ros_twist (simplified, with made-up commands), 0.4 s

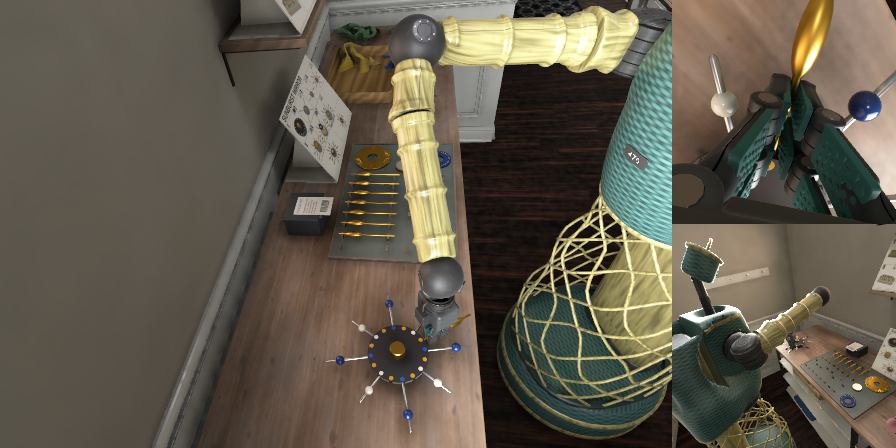R 657 113 39, 0 0 -100, -25 97 0, 4. Camera 869 554 966, -4 -68 -73, -97 20 -13

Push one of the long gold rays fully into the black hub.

twist: {linear: {x: 0.001, y: 0.001, z: 0.000}, angular: {x: 0.00, y: 0.00, z: 0.00}}
gripper: {position: 0.020}
